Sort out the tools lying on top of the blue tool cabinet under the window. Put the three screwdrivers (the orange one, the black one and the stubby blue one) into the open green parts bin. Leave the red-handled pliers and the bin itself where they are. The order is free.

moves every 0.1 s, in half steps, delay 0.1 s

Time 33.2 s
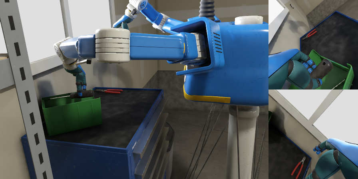C517 R480531576500600500405500532096t515488623i521606624m504606625e543513636 L437578500500599486500486401025t515473624i522433625m504434626e486517419

L502604500e490542509
L504584499e492538508
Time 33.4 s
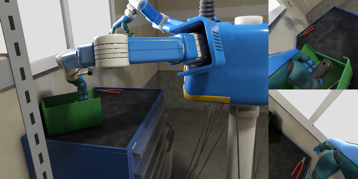C517 R480531576500600500405500532096t515488623i521606624m504606625e543513636 L437590500500599486500486401025t516473624i522433625m504434626e484521420

L502558502e494528508
L502530502e494518508
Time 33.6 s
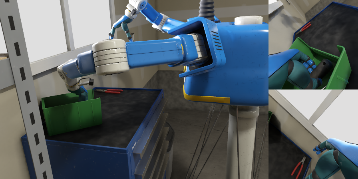C517 R480531576500600500405500532096t515488623i521606624m504606625e543514636 L437599499500599486500486401025t516473624i522433625m504434626e484525420

Le498506502
L504498501
